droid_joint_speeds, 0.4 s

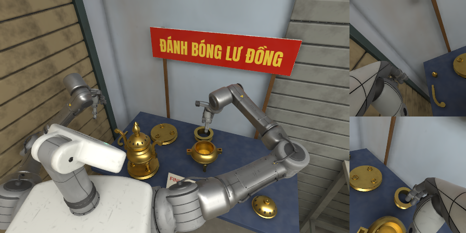R joints 49 77 -32 99 -101 77 -141, 605 -349 241, -15 17 -97, 98 -9 -16, 73, tips 11 6 134, 25 96 135, 6 95 135, -11 96 131. L joints 58 38 -24 119 44 -116 55, 648 186 321, 0 0 -100, -100 0 0, 104, tips 9 10 133, 25 -112 135, 6 -113 135, -11 -113 131. Torso joints 707. Base. Camera -203 -236 944, 78 4 -62, 2 -100 -3

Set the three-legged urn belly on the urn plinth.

[-0.22, -0.17, -0.07, -0.36, 0.13, -0.16, -0.10, 0.52, 0.005, 0.016, 0.000, 0.000, -0.018, 0.000, 0.000, -0.020, 0.000, 0.000, -0.020, 0.000, 0.00, 0.00, 0.00, 0.00, 0.00, 0.00, 0.00, 0.00, 0.000, 0.000, 0.000, 0.000, 0.000, 0.000, 0.000, 0.000, 0.000, 0.000, 0.000, 0.000, 0.000, 0.000, 0.000, 0.000]
